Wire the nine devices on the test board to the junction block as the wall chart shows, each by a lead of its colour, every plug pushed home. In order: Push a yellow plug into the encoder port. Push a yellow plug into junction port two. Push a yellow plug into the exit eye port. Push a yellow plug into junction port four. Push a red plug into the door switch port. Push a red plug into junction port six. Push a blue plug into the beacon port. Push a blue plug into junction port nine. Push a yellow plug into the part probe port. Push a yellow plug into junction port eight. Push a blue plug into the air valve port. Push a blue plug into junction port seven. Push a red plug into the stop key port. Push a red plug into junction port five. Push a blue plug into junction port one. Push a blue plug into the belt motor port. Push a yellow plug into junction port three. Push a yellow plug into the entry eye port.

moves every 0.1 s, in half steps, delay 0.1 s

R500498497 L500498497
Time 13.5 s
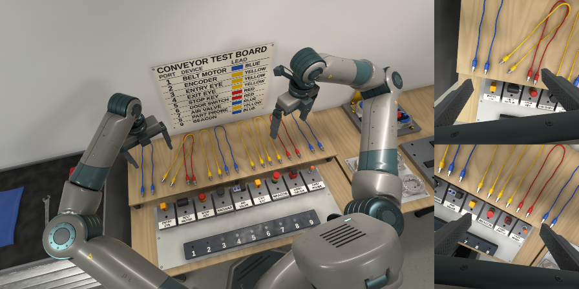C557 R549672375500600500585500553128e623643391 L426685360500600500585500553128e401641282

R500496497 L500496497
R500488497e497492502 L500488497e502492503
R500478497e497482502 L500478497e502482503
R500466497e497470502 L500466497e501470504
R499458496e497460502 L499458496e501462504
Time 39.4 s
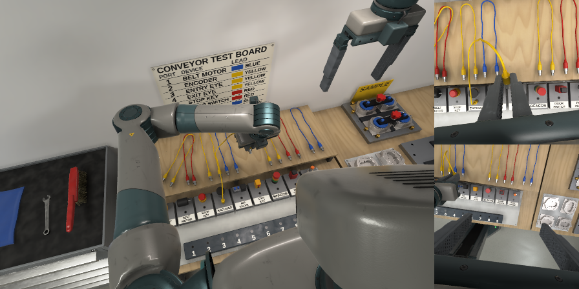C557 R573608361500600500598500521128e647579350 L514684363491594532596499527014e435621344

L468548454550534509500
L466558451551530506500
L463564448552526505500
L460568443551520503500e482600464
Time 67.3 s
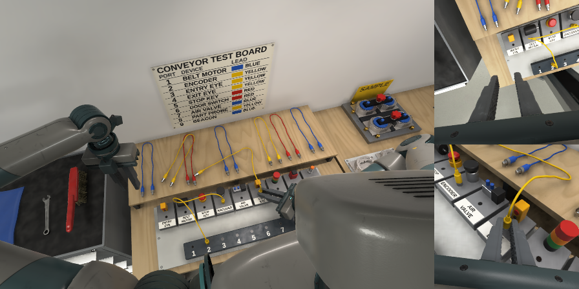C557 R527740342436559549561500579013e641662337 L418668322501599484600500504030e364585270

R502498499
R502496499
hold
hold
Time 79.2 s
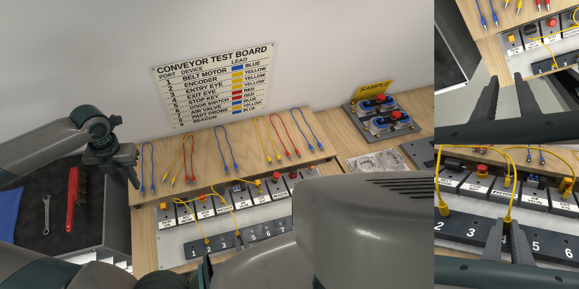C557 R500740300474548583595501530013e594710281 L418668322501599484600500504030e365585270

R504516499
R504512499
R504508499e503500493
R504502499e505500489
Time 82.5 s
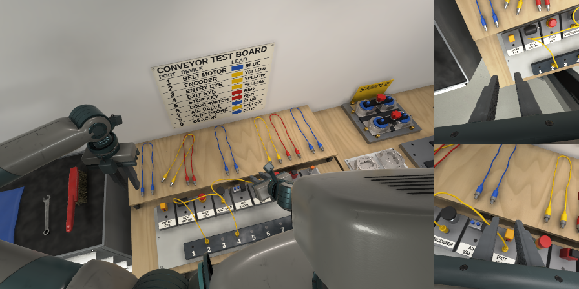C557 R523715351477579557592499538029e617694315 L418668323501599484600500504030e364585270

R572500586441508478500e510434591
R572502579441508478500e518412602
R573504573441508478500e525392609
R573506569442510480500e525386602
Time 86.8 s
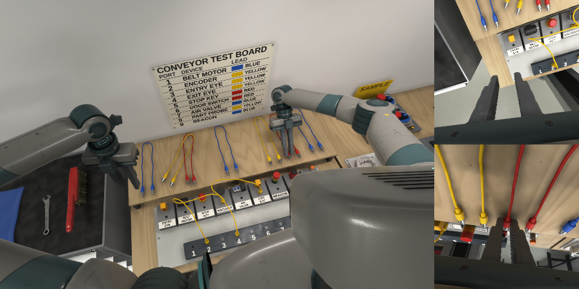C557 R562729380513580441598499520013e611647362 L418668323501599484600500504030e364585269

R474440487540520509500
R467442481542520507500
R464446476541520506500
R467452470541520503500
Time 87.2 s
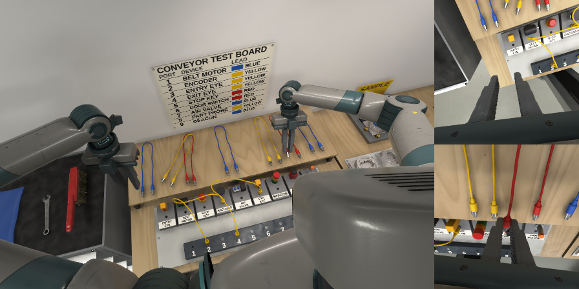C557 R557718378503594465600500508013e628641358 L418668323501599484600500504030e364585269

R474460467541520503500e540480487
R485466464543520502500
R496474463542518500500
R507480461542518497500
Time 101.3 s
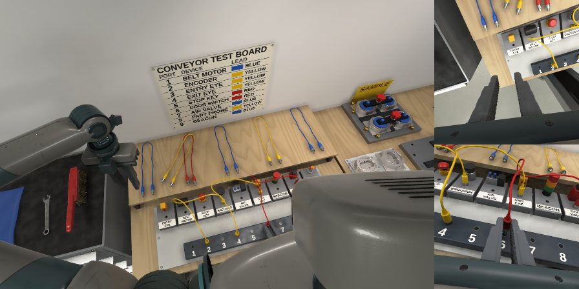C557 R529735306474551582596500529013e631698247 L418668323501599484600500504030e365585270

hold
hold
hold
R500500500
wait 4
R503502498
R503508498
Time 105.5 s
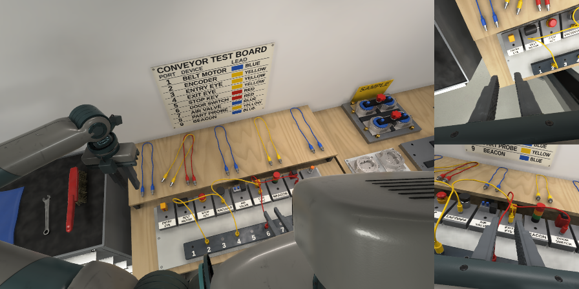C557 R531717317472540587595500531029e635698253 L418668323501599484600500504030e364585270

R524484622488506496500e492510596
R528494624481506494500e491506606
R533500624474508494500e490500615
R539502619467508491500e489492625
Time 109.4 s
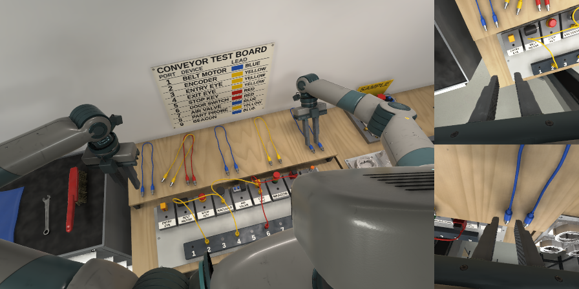C557 R589726389515578440597500523029e620648358 L418668323501599484600500504030e364585269

R503524490
R502512496
hold
hold
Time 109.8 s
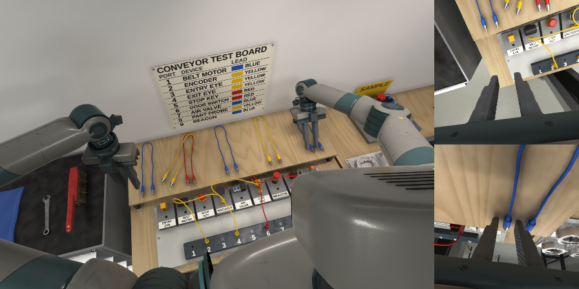C557 R590731388514577437597500523029e618649359 L418668323501599484600500504030e364585269

R500498497500500500470
hold
hold
hold
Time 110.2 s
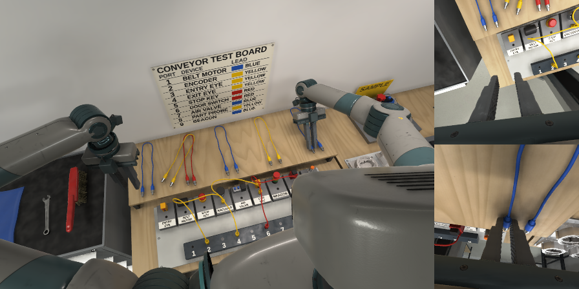C557 R590731388514577437597500523013e617649359 L418668323501599484600500504030e364585269

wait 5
R503498498
hold
hold
hold
R496480498508500501500e521482502
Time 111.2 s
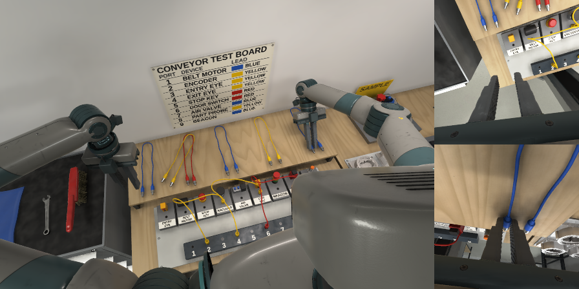C557 R590731388514577437597500523013e618649359 L418668323501599484600500504030e364585269

R487464499518500505500e548464498
R473450499529502507500e569454491
R459446494536504509500
R446448489541506510500
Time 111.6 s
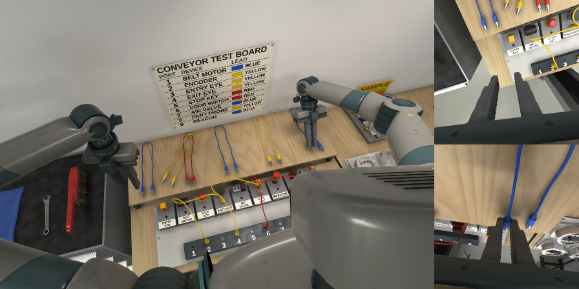C557 R588726388513582445597499523013e625644358 L418668323501599484600500504030e364585269

R434452483544506511500
R425460477544508511500
R422466472544508511500
R421470467544508511500
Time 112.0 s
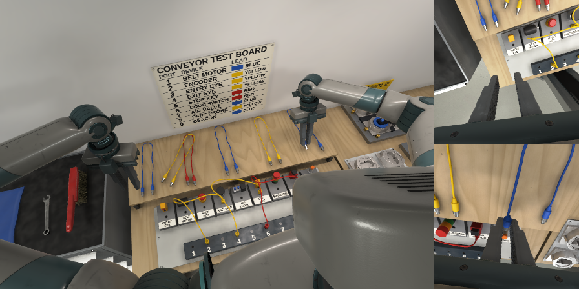C557 R577718386508595468598499520013e637639354 L418668323501599484600500504030e364585269

R424474465546506510500
R426478464546506510500
R432482465546506510500
R436486464546506510500e490520497
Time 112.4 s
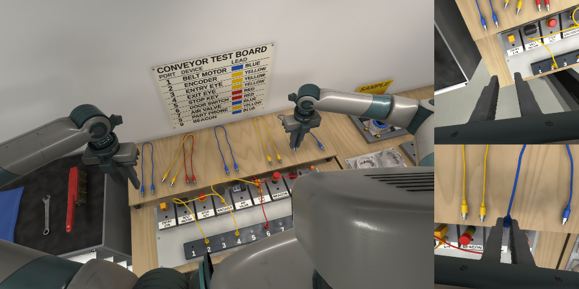C557 R564714381502600496599499515013e641640351 L418668323501599484600500504030e364585269

R442490465546506507500e486524500
R447492466546504507500
R453494464546504507500
R459498463546504507500
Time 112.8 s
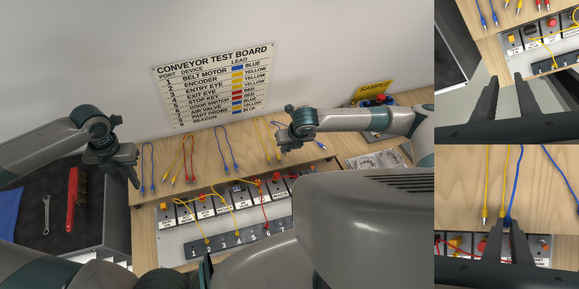C557 R553712375498597524599499511013e639644350 L418668323501599484600500504030e364585269

R465498461548504506500
R471502459548502506500
R477504457549500504500
R484510453548498506500
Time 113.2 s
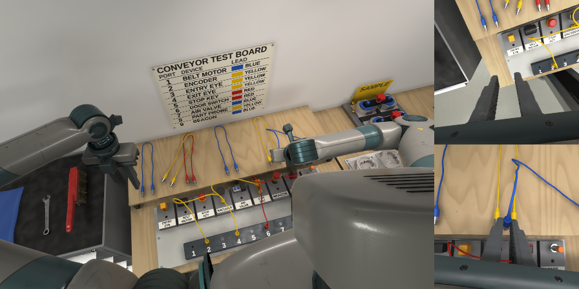C557 R546712368495585553600500509013e632658347 L418668323501599484600500504030e364585269

R491514448547496504500
R501520438541494506500
R508530431534490503500
R514556426521488502500
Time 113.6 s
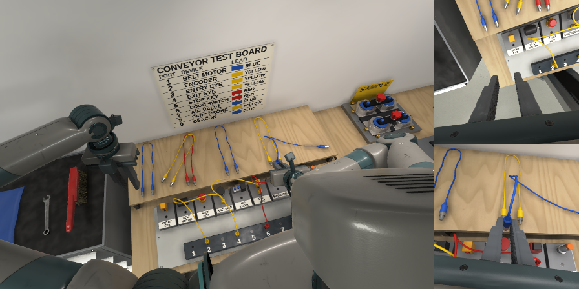C557 R544714360492570571599500511013e629668341 L418668323501599484600500504030e364585269

R517580430511488502500e524538447
R517596444500488500500e526522457
R515602455492488499500e522512472
R508584480e515502487
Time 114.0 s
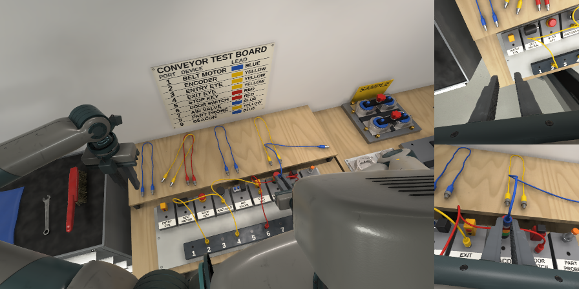C557 R546724348486560579598500518014e632676332 L418667322501599484600500504030e364585269

R504538499
R502508499
hold
hold
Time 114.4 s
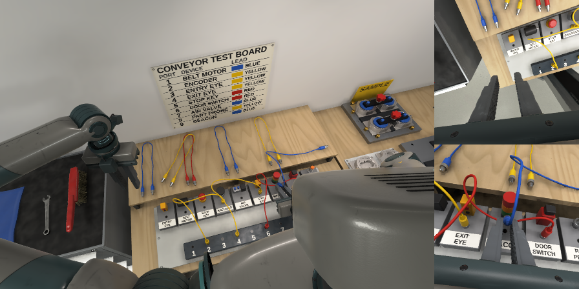C557 R547735346484565575598500521013e634676330 L418668323501599483600500504030e364585270

hold
hold
hold
hold
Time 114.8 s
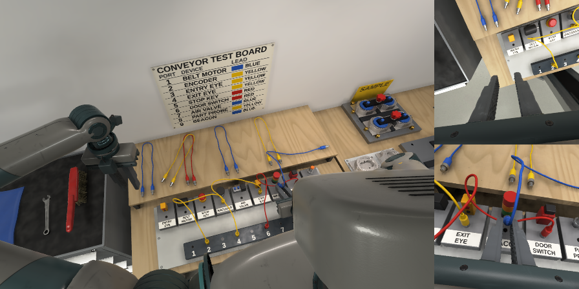C557 R547735345484564575598500521013e634676330 L418668322501599484600500504030e364585269

hold
hold
hold
hold
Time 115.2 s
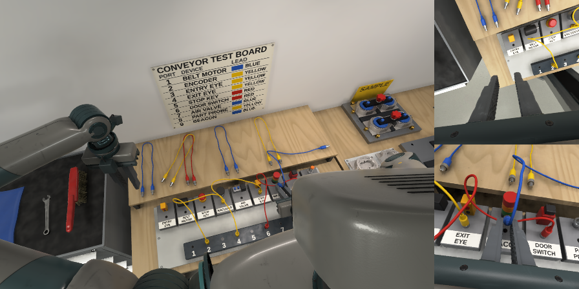C557 R547735346484564575598500521013e634676330 L418668323501599484600500504030e364585269

R503492498486500498500
R503486498474500494500
R503480498463500492500
R502480496458500493500e503454547
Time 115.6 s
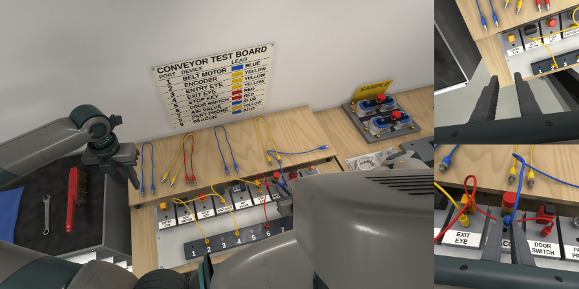C557 R547734346485569570598500521013e634674331 L418668323501599484600500504030e364585269

R504482495457500491500e500450549
R503484493454500490500e497448548
R503488493454500490500e497450544
R503492493454500490500e495450542
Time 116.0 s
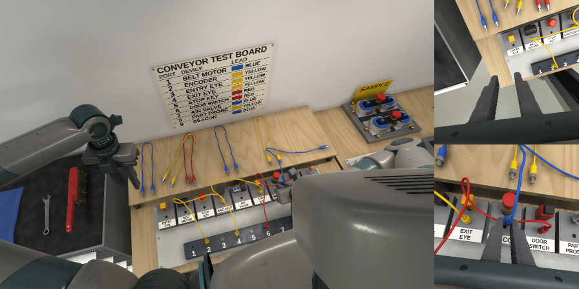C557 R547732345489586550598500521013e635666339 L418668323501599484600500504030e364585269

R504496495457500491500
R502496496460500491500
R502498496465500492500
R500498497471500493500
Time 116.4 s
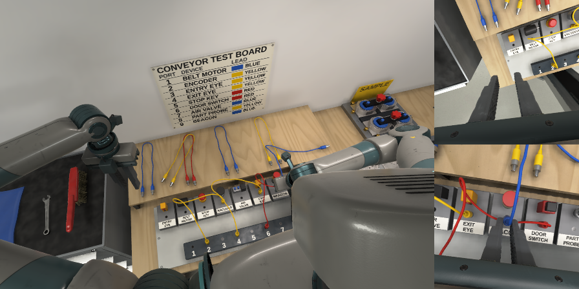C557 R548731345495597524598500521013e634657346 L418668323501599484600500504030e364585269

hold
R500498497492500499500
hold
hold
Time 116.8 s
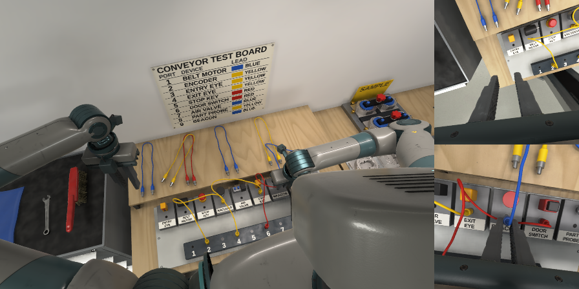C557 R547731344497599514598500521013e633656348 L418668323501599484600500504030e364585269

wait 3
R502498499
R503488500
R503478500
R502470499
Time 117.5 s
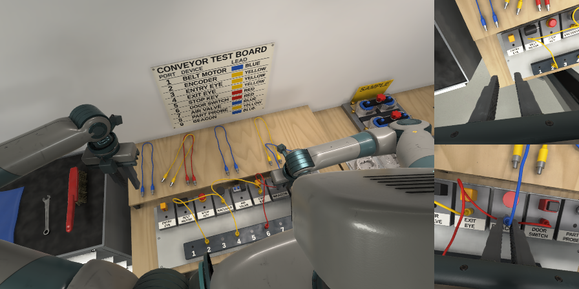C557 R547730345497599514598500521013e633655348 L418668323501599484600500504030e364585269

R504472495
R507480485
R507488475
R507498468
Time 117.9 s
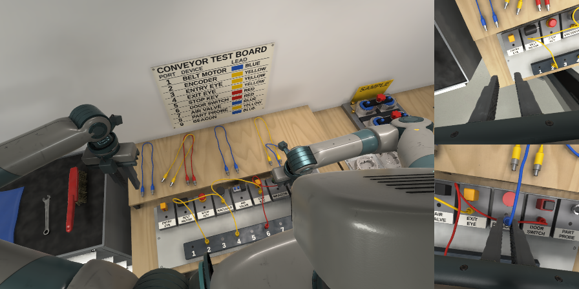C557 R548726344497599514598500521013e633654349 L418668323501599484600500504030e364585269

R509506467
R507506475
hold
hold
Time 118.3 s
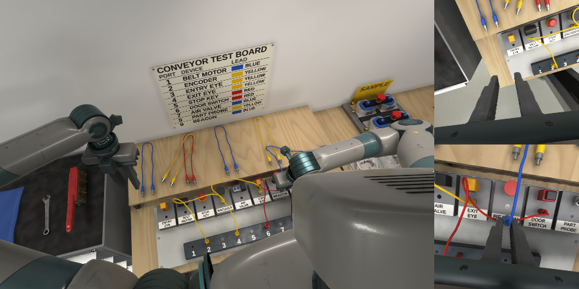C557 R549726339497599514598500521013e634656347 L418668323501599484600500504030e364585269

hold
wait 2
R500486500
R498472504e496482515
R499460508e494474519
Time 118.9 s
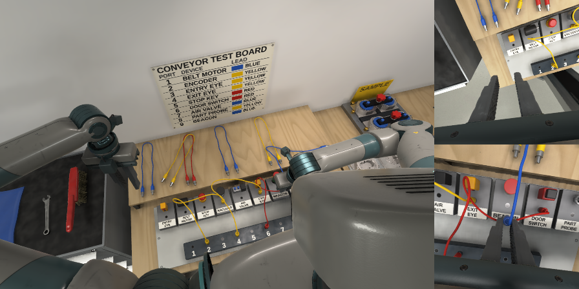C557 R549726339497599514598500521013e634656347 L418668323501599484600500504030e364585269

R498456511
R499462508
R499468506
R501486502
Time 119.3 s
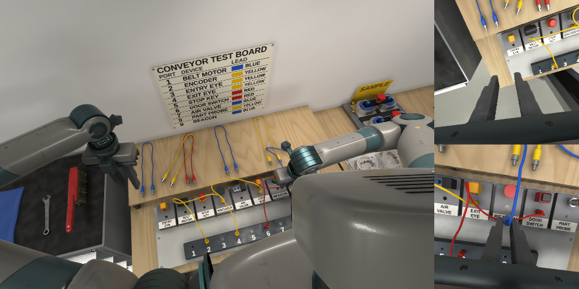C557 R548719341497599514598500521013e633652350 L418668323501599484600500504030e364585269

R502502499
R503524498
R502542499
R501560504
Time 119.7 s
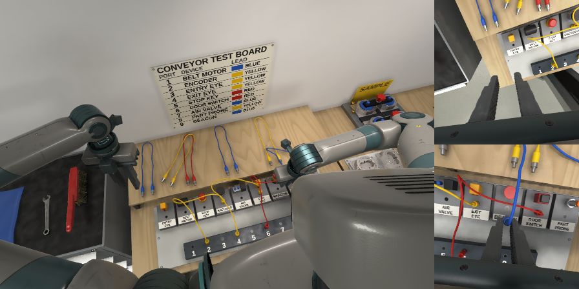C557 R548719341497599513598500521013e633653350 L418668323501599484600500504030e364585269

R500570510
R499570513e500522486
R499566513
R498552511
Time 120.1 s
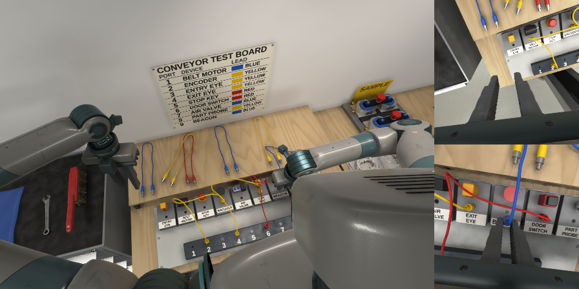C557 R548730343497599513598500521013e633656347 L418668323501599484600500504030e364585269

R499538508
hold
R501508502
hold
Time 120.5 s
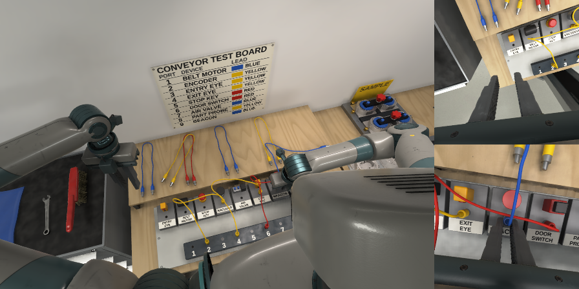C557 R547738345497599513598500521013e633659346 L418668323501599484600500504030e364585269

hold
hold
hold
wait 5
R502502499
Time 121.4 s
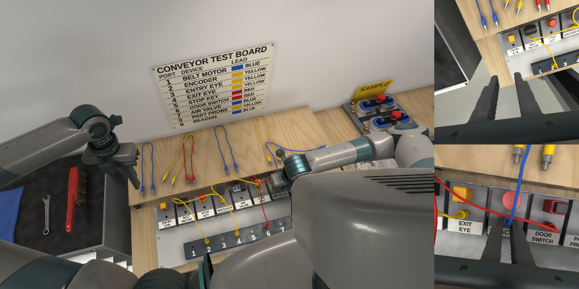C557 R547738345497599514598500521013e633659346 L418668323501599484600500504030e364585269

R500506497
R500510497
R500514497
hold
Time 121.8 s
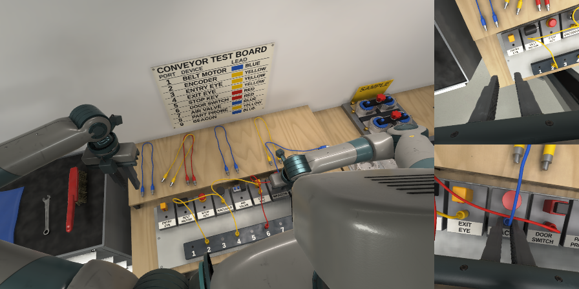C557 R547739345497599514598500521013e633659346 L418668323501599484600500504030e364585269

hold
hold
hold
hold
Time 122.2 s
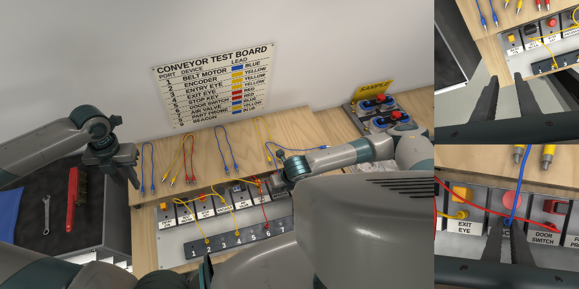C557 R547739345497599515598500521013e633660345 L418668322501599484600500504030e364585270

hold
R503510498
R503506498
hold
R503504498
hold
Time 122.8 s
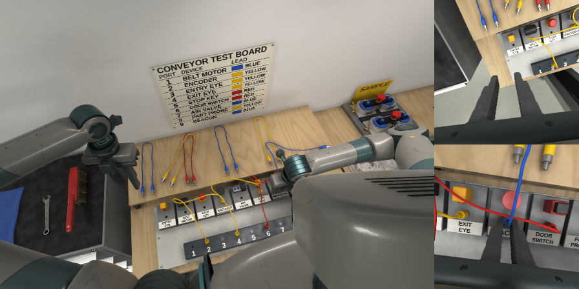C557 R547739345497599514598500521013e633659345 L418668323501599484600500504030e364585269

hold
R504504495
hold
R502506496
R501506494
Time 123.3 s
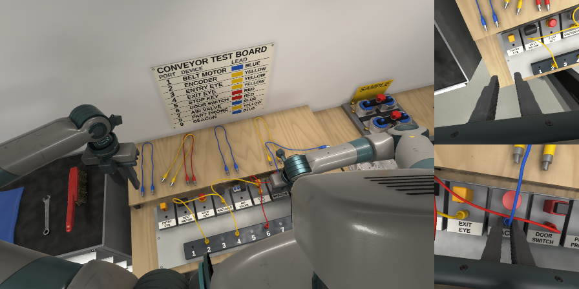C557 R547739345497599514598500521013e633659345 L418668323501599484600500504030e364585269

R499506496
R500504497
hold
R502506499
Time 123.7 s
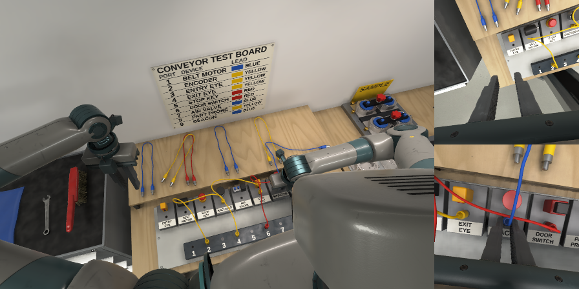C557 R547739345497599514598500521013e633660346 L418668323501599484600500504030e364585269

R503506498
R504504499
R506504498
R505506497
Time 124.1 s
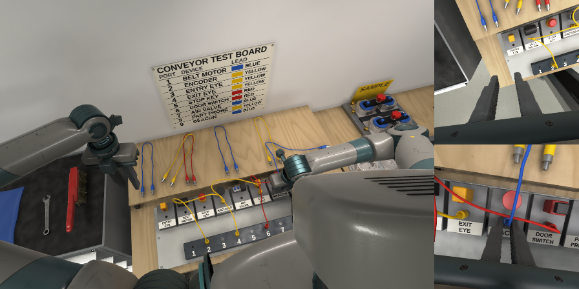C557 R547739345497599514598500521013e633659345 L418668323501599484600500504030e364585269

R507506495
hold
R505504494
R504504492
